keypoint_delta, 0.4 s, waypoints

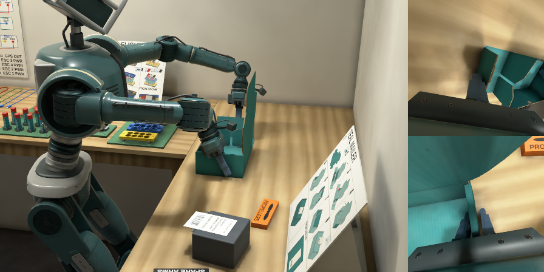R 75 754 1527, 44 88 -16, -17 -9 -98, 20. L 128 731 1871, -8 92 -38, -18 -38 -90, 0. Base. Camera 779, 0 38 92, 100 0 0

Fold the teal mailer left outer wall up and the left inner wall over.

R501521501506496493504495493 L511527466507514535509510545 B499500500
